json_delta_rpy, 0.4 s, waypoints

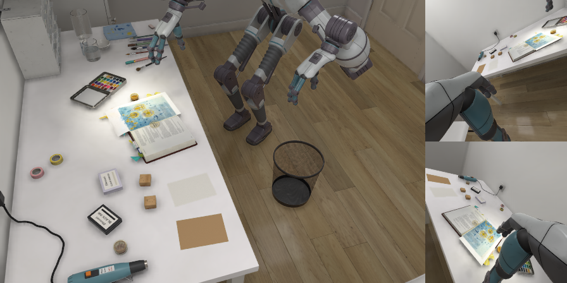R 720 106 955, 0 0 -100, 100 0 0, 119, tips 21 -14 152, 30 130 154, 6 130 155. L 513 616 915, 0 0 -100, -100 9 0, 104, tips 22 4 153, 30 -120 155, 6 -120 154. Camera 1569 1159 1773, -52 -49 -70, -69 72 0

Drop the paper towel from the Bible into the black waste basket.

{"right": {"position": {"x": -21.7, "y": -48.6, "z": -11.4}, "rotation": {"roll": 0.0, "pitch": 0.1, "yaw": 0.0}}, "left": {"position": {"x": 64.9, "y": -74.5, "z": -3.6}, "rotation": {"roll": 0.4, "pitch": -0.1, "yaw": -14.7}, "grip": 0.61, "thumb": {"thumb_x": 0.0, "thumb_y": -17.1, "thumb_z": 0.1}, "index": {"index_x": -0.1, "index_y": 17.3, "index_z": 0.0}, "middle": {"middle_x": 0.0, "middle_y": 17.8, "middle_z": 0.0}}}
